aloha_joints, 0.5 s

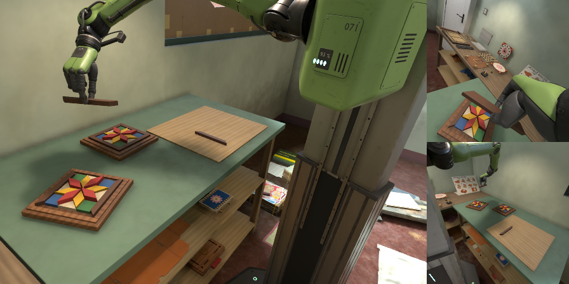R joints -45 113 71 51 84, 471 -492 289, 2 10 -99, 74 67 8, 6, tips 16 31 124, 16 59 126, 7 45 63, -10 43 56. Torso joints 827. Base. Camera 667 291 572, -58 -67 -47, -78 61 9
[-0.784, 1.972, 1.239, 0.886, 1.461, 0.06, 0.016, 0.031, 0.124, 0.016, 0.059, 0.126, 0.007, 0.045, 0.063, -0.010, 0.043, 0.056, 0.827, 0.000, 0.000, 0.000]

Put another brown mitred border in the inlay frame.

[-0.778, 1.973, 1.237, 0.892, 1.465, 0.00, 0.016, 0.040, 0.122, 0.017, 0.051, 0.122, 0.007, 0.045, 0.063, -0.010, 0.042, 0.056, 0.794, 0.000, 0.000, 0.000]
